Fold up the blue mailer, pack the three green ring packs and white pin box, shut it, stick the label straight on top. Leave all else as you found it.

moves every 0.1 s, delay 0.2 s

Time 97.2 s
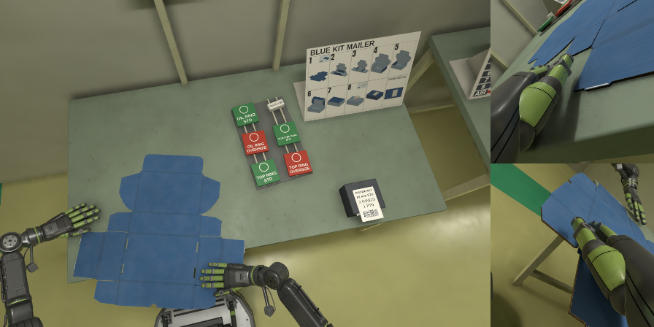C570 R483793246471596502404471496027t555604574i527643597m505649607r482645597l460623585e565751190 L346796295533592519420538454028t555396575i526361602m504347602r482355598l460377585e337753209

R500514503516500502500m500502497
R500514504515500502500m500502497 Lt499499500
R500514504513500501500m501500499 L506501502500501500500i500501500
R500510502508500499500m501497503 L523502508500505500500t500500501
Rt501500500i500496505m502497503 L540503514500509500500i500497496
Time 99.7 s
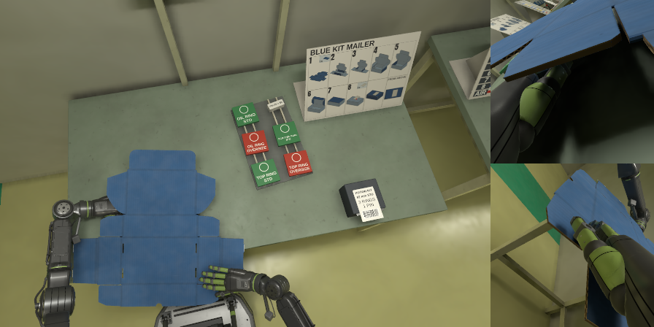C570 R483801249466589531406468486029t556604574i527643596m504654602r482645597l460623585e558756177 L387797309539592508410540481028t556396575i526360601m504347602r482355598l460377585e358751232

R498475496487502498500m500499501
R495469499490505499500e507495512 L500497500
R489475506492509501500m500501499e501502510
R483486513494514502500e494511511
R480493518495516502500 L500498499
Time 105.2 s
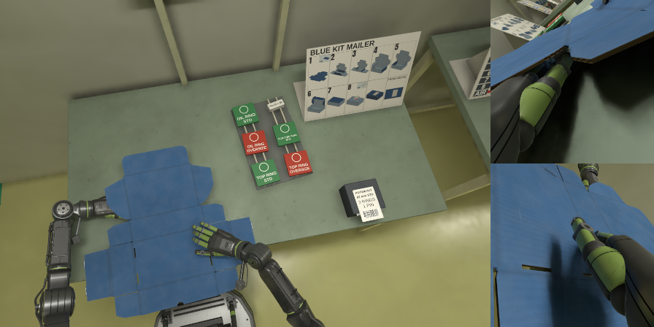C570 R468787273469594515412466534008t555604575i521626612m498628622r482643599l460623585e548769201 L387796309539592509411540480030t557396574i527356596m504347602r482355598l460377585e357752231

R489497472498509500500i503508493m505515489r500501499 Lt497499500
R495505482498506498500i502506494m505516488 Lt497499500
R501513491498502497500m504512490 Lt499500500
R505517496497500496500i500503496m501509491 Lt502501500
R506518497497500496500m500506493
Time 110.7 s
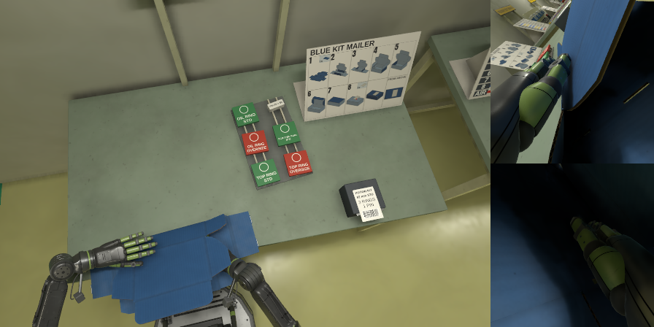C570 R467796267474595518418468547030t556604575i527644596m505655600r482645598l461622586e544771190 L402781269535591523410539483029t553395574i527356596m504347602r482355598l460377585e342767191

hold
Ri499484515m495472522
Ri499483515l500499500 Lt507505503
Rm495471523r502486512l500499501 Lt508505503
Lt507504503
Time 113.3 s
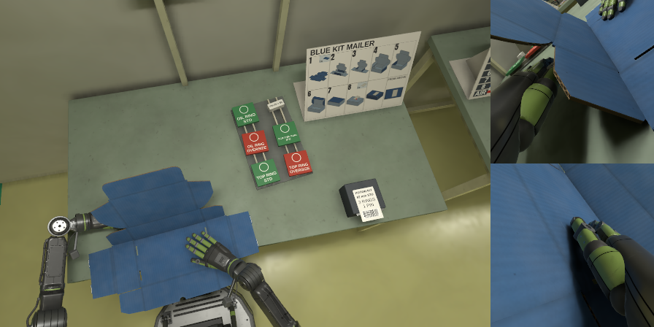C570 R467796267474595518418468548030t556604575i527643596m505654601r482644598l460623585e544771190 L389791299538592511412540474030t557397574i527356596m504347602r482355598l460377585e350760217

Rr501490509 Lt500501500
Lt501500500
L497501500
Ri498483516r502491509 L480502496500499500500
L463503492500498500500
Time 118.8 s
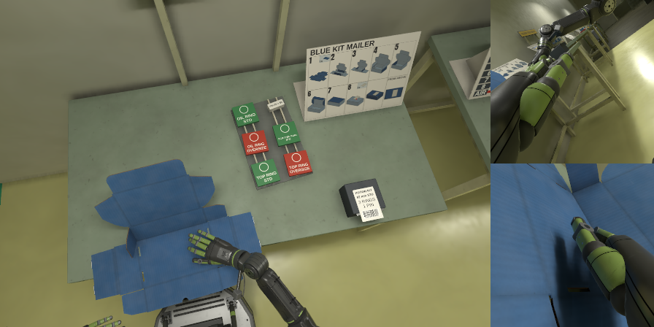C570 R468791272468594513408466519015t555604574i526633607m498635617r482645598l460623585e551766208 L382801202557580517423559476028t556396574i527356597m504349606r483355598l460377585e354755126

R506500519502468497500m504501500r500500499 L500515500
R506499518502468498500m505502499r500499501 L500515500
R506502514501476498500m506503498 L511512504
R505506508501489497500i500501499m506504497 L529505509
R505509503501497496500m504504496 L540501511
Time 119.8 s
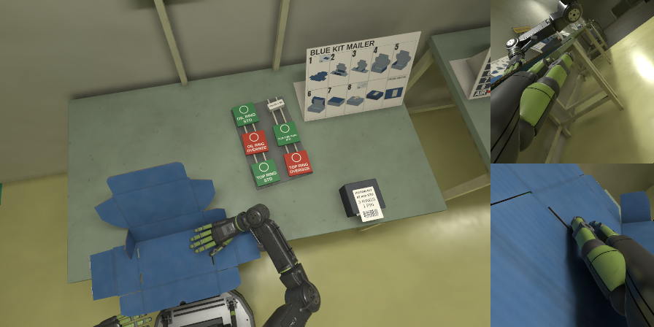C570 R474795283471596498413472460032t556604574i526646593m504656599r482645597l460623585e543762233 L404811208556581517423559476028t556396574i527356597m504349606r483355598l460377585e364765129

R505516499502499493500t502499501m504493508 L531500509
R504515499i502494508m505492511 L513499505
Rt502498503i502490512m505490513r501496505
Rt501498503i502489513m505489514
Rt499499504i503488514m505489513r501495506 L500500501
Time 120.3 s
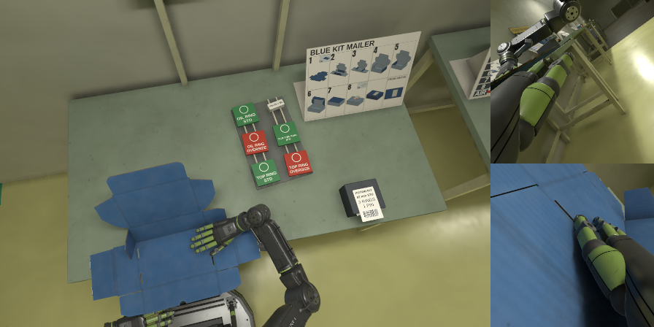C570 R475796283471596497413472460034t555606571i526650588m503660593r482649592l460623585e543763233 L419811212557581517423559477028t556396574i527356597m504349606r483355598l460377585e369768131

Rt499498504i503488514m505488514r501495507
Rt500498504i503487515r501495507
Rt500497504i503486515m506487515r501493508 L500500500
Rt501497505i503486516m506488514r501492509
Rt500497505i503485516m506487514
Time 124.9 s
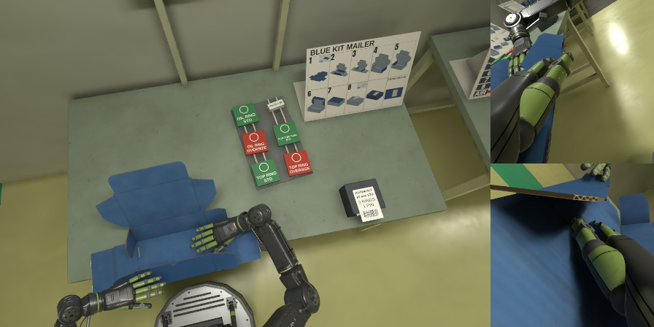C570 R474795283467595497414469460030t555604574i527644596m504654601r482645598l460623585e543763233 L410788232538593503412537470028t556396574i527356597m504349606r483355598l455377583e354774158

Rr500497502 L499500467504501500500l500503503e502484457
Ri502474520r500500499 L495510465502501498500l501502502e506480451
Ri502474520m503477519r500501498 L493517468501500496500l502500501
Rr500501499 L495512482l504496497
Rr500501499 L498504495499500499500l505494495
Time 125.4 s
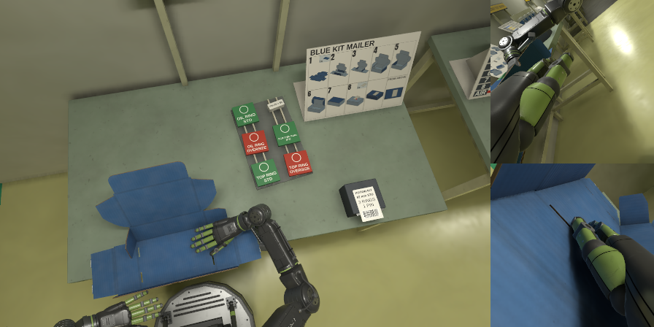C570 R474795283467594497414469460029t555604574i527643597m505653602r483643598l460623585e543763233 L408789217539591512412541476028t556396574i527356597m504349606r483355598l453383590e355768141

Ll505495496
hold
Ri502475520 L501500502
hold
L502500502
hold
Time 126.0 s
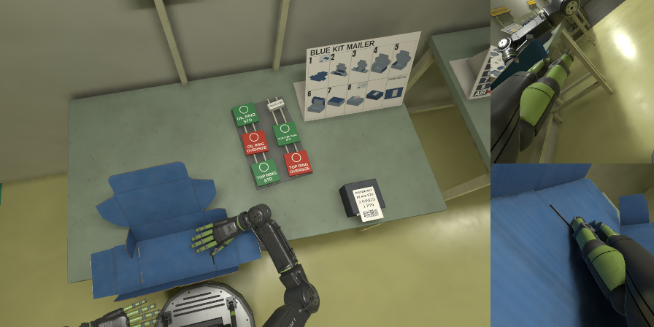C570 R474795283467594497414469460029t555604574i527644597m504653602r483645597l460623585e543763233 L407791214541590512413543475028t556396574i527356597m504349606r483355598l460377585e357765134

hold
L497500501
L481501497499500501500
L464502491499499502500
L455503488499499503500
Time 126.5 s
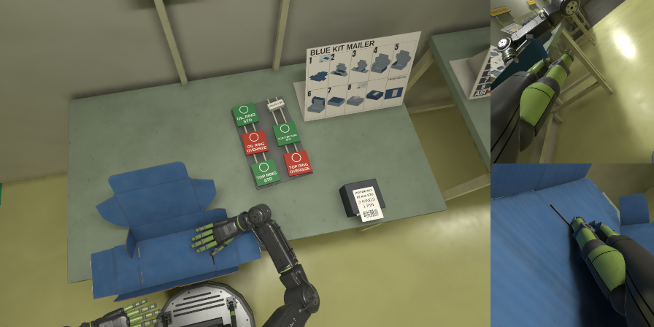C570 R474795283467594497414469460030t555604574i527644596m504653602r483645597l460623585e543763233 L407791214541590512413543475028t556396574i527356597m504349606r483355598l460377585e357765134

L455504491499499503500
L459503504499501502500
L466502517499503502500
Rm504477518 L476499528499502503500
L486496534498501504500
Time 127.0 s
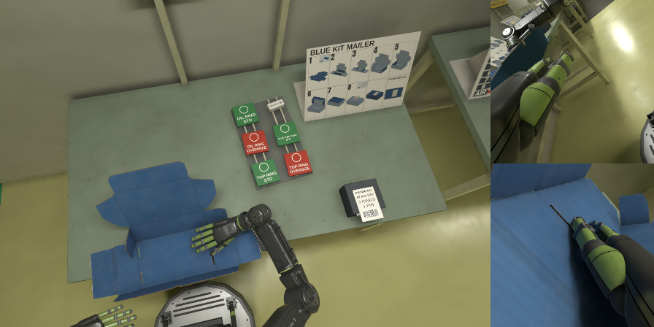C570 R474795283467594497414469460030t555604574i527644597m504653602r483645597l460623585e543763233 L383793211538592511411539475028t556396574i527356597m504349606r483355598l460377585e347757133

L494496536499500503500
Rm503477519 L500498537e491511534
Rm503476519 L508499536r499501500e496514533
Ri502474520 L516499534r498501500
L524499528r497500499
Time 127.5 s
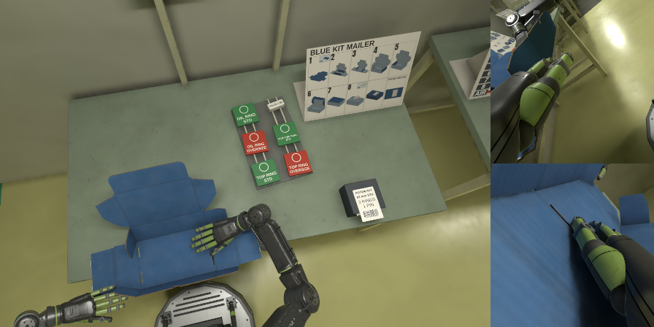C570 R474795283467594497414469460029t555604574i527644597m504653602r483645597l460623585e543763233 L378792229534594509410535476028t556396574i527356597m504349606r484355598l460377585e339761151

Rm503476520 L529500523
L530502522
L529504523500499499500r501500500
Rm503477519 L528506524501500498500
L528506523501500498500
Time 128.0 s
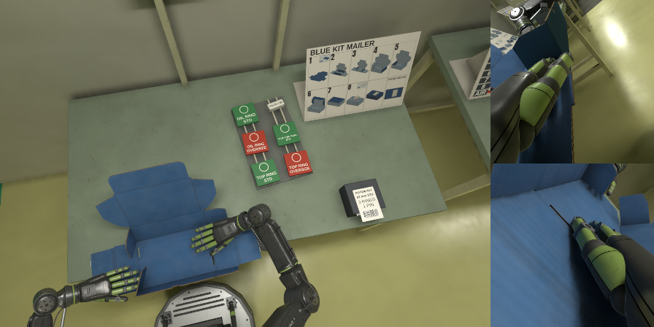C570 R474795283467594497414469460029t555604574i527644597m504653602r483645597l460623585e543763233 L389793241534594509410535476028t556396574i527357597m505350606r481355597l460377585e341767163

L531503517
L529501510
L502500501
L470499495e490492488
L454498492500499499500t501501501l500499499
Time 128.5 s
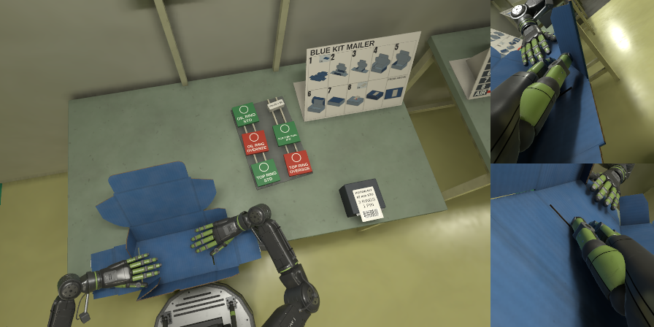C570 R474795283467594496414469459029t555604574i527644597m504653602r483645597l460623585e543763233 L405795251537593509411538476027t555396574i527357597m504349606r483356597l460377585e349774173

L453497490500498499500l500500499
Rm504477520 L454496486500496499500l500501500
L458495481501493498500
Ri502475520 L467498474502489497500
Rm503477519 L477500469503484496500
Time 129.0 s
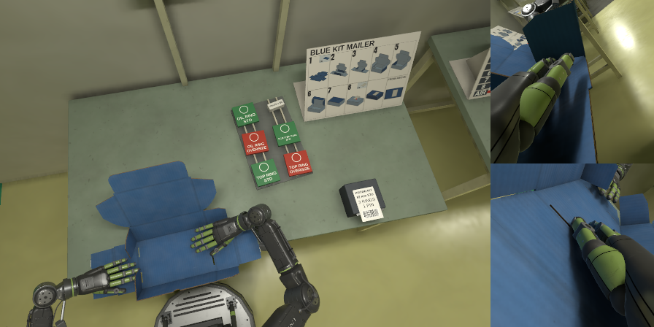C570 R474795283467594497414469460029t555604574i527644597m504653602r483645597l460623585e543763233 L381793244538592512413540472028t556396575i527356597m504349606r483356597l460378585e341765160

Rm503478519 L490503466503481495500
L500505464504480494500
L505507463504479494500
Rm504477519 L505507463504478494500
Ri502474520 L505507463504478494500
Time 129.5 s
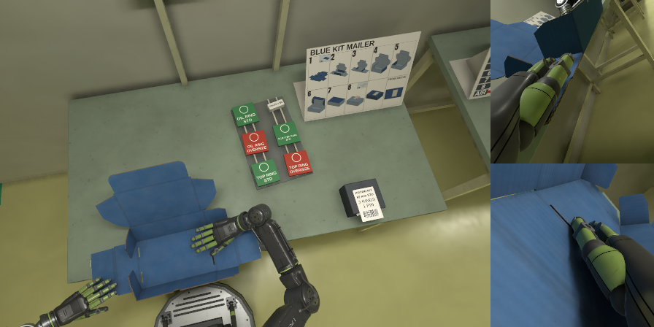C570 R474795283467594497414469460030t555604574i527644596m504654602r483645597l460623585e543763233 L373794226540586532431551449028t556396575i527356597m504349606r483356597l460378585e359762129

L505506467504481495500
Rm504478518 L503503480502488497500
hold
Rm504478518
hold
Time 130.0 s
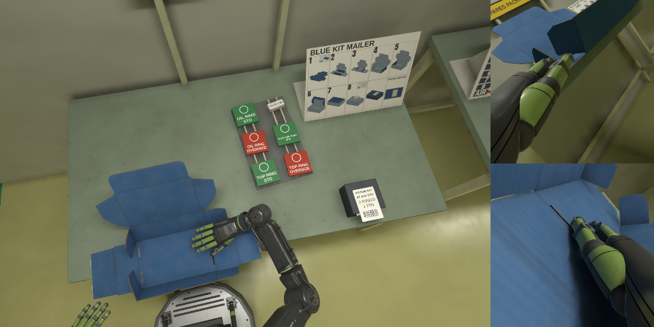C570 R474795283467594497414469460029t555604574i527643597m504653602r483645597l460623585e543763233 L375796210534580549454560434028t556396575i527356597m504349606r483356597l460378585e384756114

L501502502
L501513502
L501525502
L500531503
L499529505
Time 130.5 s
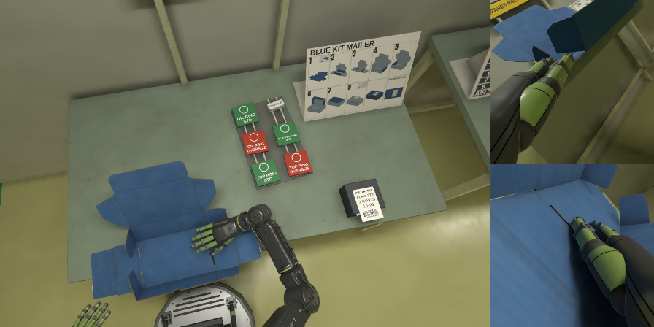C570 R474795283467594497414469460029t555604574i527643597m504653602r483645597l460623585e543763233 L375800211534580549454559434028t556396575i527356597m504349606r483356597l460378585e385759116

L497518514
L495506525
L494499530
Ri502475520 L494495528
L495481518500501500500
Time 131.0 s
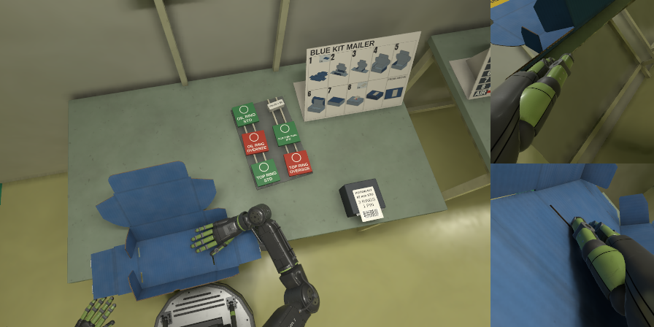C570 R474795283467594497414469460029t555604574i527643597m504653602r483645597l460623585e543763233 L373810218534580549454560434028t556396575i527356597m504349606r483356597l460378585e381766124

L495465510500503500500
Rm503478518 L493460511500508501500
L491464518500514501500i499500500
L491468524499517500500
Ri502474520 L493472527499518500500i499498498
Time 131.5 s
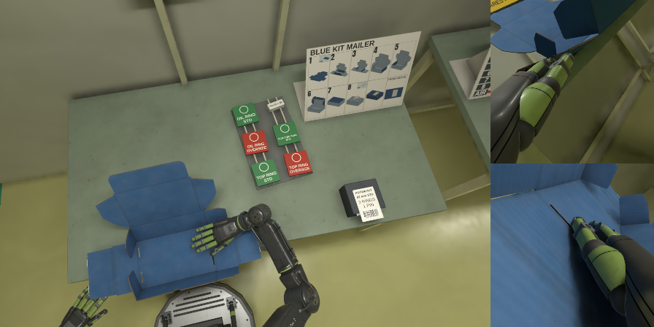C570 R474795283467594497414469460030t555604574i527644596m504653602r483645597l460623585e543763233 L369797226538581545448559438028t556396575i527358598m504349606r483356597l460378585e366766129

L498473530499518501500
L503475530499518501500i500498497
Ri502474520 L508478527499518501500i500498498
L512480524499518501500i500499499
Rm504478519 L515482522499517502500i500501501m500496494
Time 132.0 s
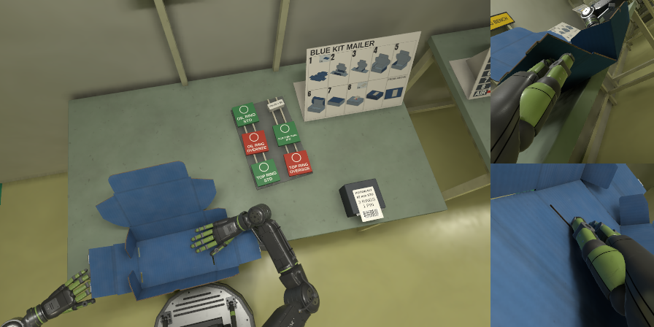C570 R474795283467594497414469459029t555604574i527644597m504653602r483645597l460623585e543763233 L368782240550582529429557459028t556396575i527356596m505350606r483356597l460378585e342764152

L518483520500516501500i500501501m499496494
L527486516500510501500m499495493
L534489512m499495492
L525494506m500495492
L510497503500500500500m500496492
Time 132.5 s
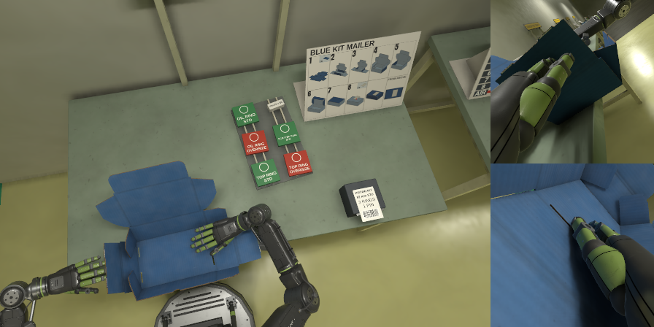C570 R474795283467594496414469459030t555604574i527644597m505654602r483645597l460623585e543763233 L379774249553583514419555478029t556396575i527356596m504349605r483356597l460378585e337764170

hold
hold
Lm500496492
L501497502m500499498
R505518500 L499481506499500502500
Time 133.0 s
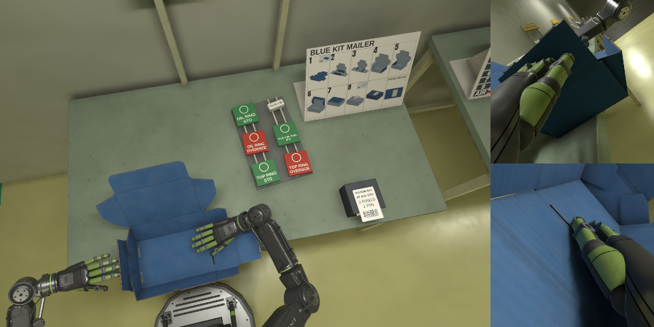C570 R474795283467594497414469460029t555604574i527644597m505653602r483645597l460623585e543763233 L383773250553583514419555478031t556396575i527356596m504345598r483356597l460378585e337764171

R505516501 L499464511499499504500m500501503
R505516503m503478518 L510462512497498511500m500500503
R505516505 L524470511494497517500m500501503
R505516506 L531481510493496520500m500501502
R505517507i499476519m501479517 L533492509493496521500m500502503
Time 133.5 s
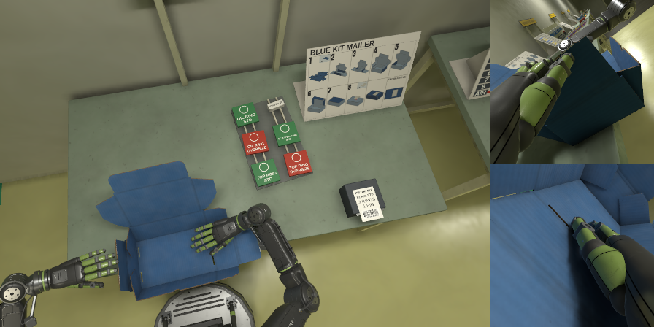C570 R474794283468595496414469459029t555604574i528643597m506653603r483645597l460623585e542763234 L385759254543589512414545475031t556396575i527356596m504344598r483356597l460378585e330757182

R505517508m499479517 L533507509494496520500
R505517509 L533522510494497518500m500501502
R505517510 L531533510495498516500
R504517509m497479518 L528539509495498515500
R503517509 L527542508495498514500
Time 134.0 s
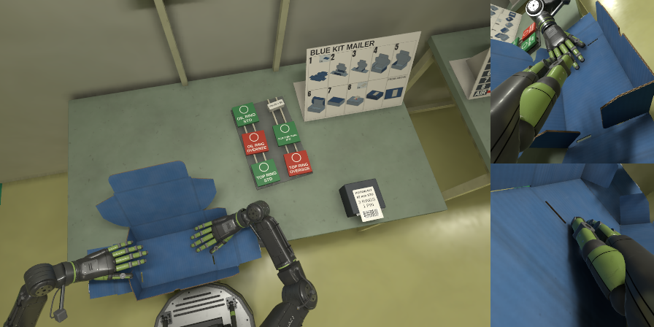C570 R474794285468595496415470457029t555604574i532643597m509653602r483645597l460623585e541762236 L401763257507600502406507466030t556396575i527356596m504346601r483356597l460378585e334754204

R503517510 L525540508495498513500
Ri494475520m495479518 L513529505497499510500
Ri493475520 L500517501498500506500
Rm494479518 L493512499499500503500
Ri492475520 L492513499499500503500
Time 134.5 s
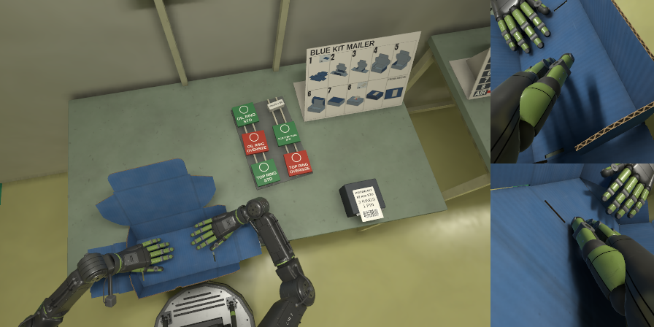C570 R474794288468595496415470456029t555604574i532643597m510653602r483645597l460623585e539762238 L410781259484598494408482464030t556396575i527356596m504346602r483356597l460378585e343758212

Ri492475520m493480518 L493513500498500504500
Ri491475520m492480518 L493514499498500505500
Rm492480518 L495513500m500504505r499500500
Ri491475519m492480517 Lr499500501
Ri491475519m492480517 Li500503504m500507510
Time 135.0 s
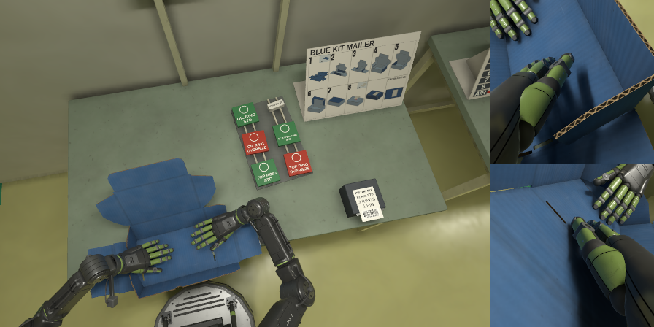C570 R474794287468595496416470456029t555604574i529643597m507653602r483645597l460623585e539762238 L407785258481598495409480464035t556396575i527354594m504340592r483354595l460378585e341758209

Ri491475519m492481516 Li500504505m500509511r500502503
R503515506m492481516 Li500505505m500509512
R502509504502504492500i491476519 L498509500495500506500i500505505m500511513
R502502502501503494500 L497509500i500505505m500512514r499502503
R502496500500502496500 Li500504504m500513515r499503503
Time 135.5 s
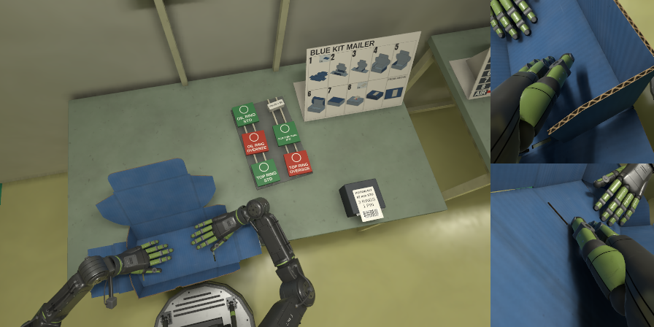C570 R474794287468595496416470455028t555604574i526642598m504652604r483645597l460623585e539762238 L407786259482598496408482464034t556396575i527355594m504340593r483353595l460378585e341759208

R505493498500503498500i496479515m497484512 Li500504505m500513516r499502502
R521496493498509498500i497484510m498488508 Li500504505m499514516
R540499490495516497500i499490506m500494504 Lm499515517r499504504
R550501488493519496500i501494503m501499501 Li499504505m499516518
R551501489494518497500i503496502m503501499 Li499504505m499516518
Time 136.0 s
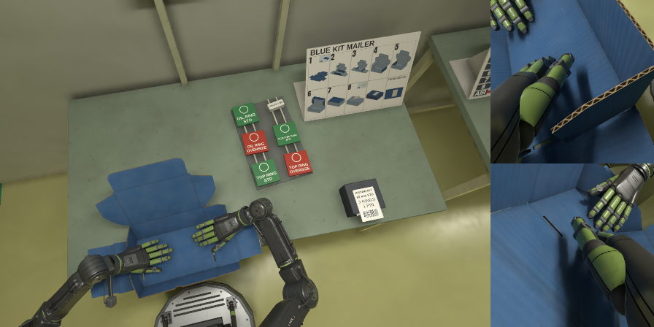C570 R479790284465594495414466462012t555604574i518626612m497636617r483645597l460623585e547760231 L408786259483599495408483465033t556396575i527356595m505341594r483354596l460378585e341759208

R550501500496514498500i503500500m503503498 Lm499517518
R550500512497509498500i505502499m503504497 Lm499518519r499503503
R549499523498506498500i503504498m505507495 Lm499519520r499503503
R541498530500504498500i504505497m504509492 Lm500520520
R519499539500504499500i504508494m503510491 Lm500521521r500503503
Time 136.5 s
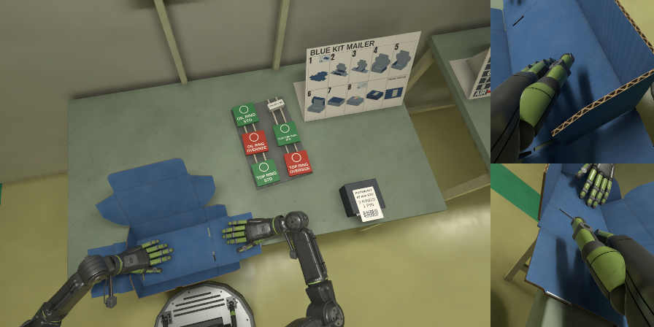C570 R507790284466594495407466487015t555604574i522627611m501640614r483645597l460623585e559753222 L408785259484599496408483465032t556396575i527357598m504343597r482356598l460378585e341759208

R496501548500504499500i503510492m501508492
R483502553500504499500i501508493m500505495 Li500502502m500522521r500502503
R477502549500504499500i500505494
R465501533501503499500i500503496 Lm499522521r500501501
R457500514i500504495 Li499501501m499523521r500499500
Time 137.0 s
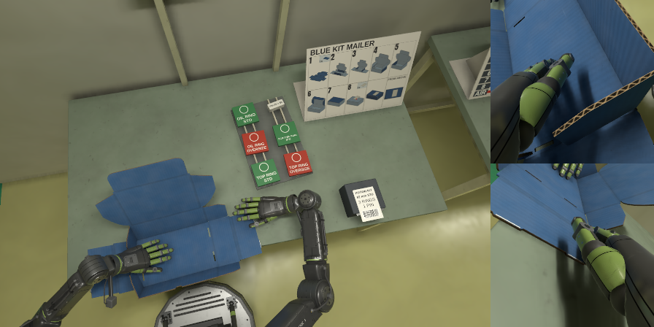C570 R512791305466594497406466494027t555604574i527639603m504652603r483645597l460623585e549753239 L408785259484599496408484465031t556396575i527358598m505343598r482357599l460378585e341759208

R471498490501498500500i500503497
R492498471500495502500 Lm499524522r499499499
R497497463500493502500 Li499501501m498526523r500501501
R489496465500491501500i501500500 Lr500500499
R477496471500491500500e506504488 Li499500500m499527523
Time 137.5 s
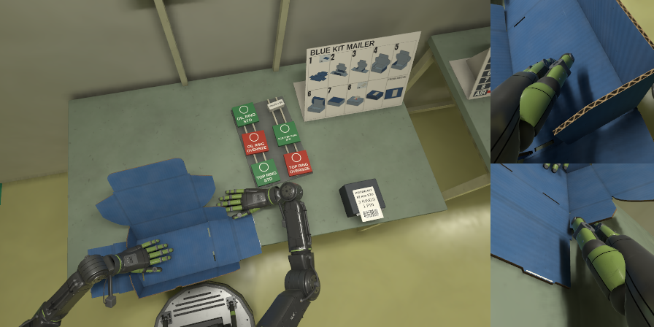C570 R498791306466594496407466491029t555604574i526644597m504653602r483645597l460623585e545756239 L408785259484599496408484465031t556396575i527358598m505343598r482356599l460378585e341759208

R470497476500493500500 Lm499528523r500499498
R468500477500496501500i502500499
R468503475500498502500 Li500499499m499529524
R470504473499499503500m501501499 Lm499530524
R471505474r499499501 Lm499530524
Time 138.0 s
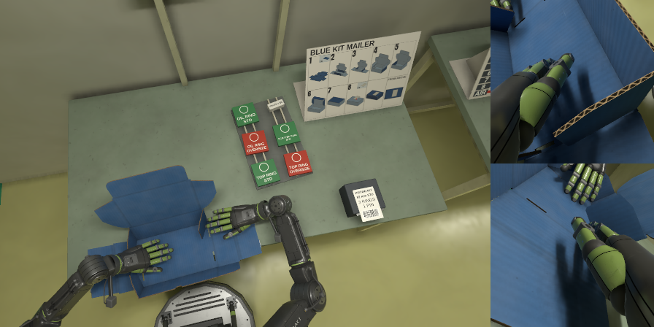C570 R485790291465594493409465480029t555604574i527643597m504653603r483645597l460623585e546760232 L408785259484599496408484465030t556396575i526358598m504345599r482356597l460378585e341759208

R468505481500500501500
R466505490r499499502 Lm499531525
R476502496i499500501r500501500
Rl500499501
R499500501
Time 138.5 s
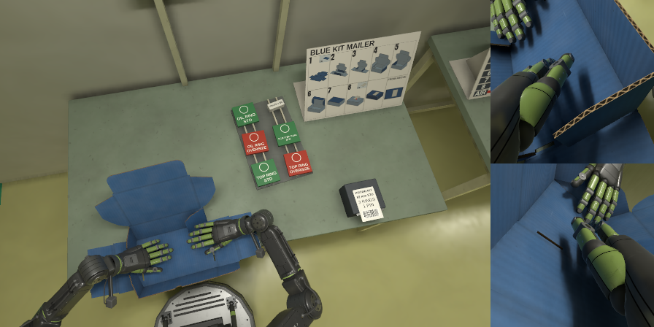C570 R469793280463593492410462480030t555604574i527643596m505654602r482644598l460623585e543766228 L408785259484599496408484465031t556396575i526357597m504345599r482356597l460378585e341759208

Rr500500499
Rr500501499
Rr500500499
Lm500531524
hold
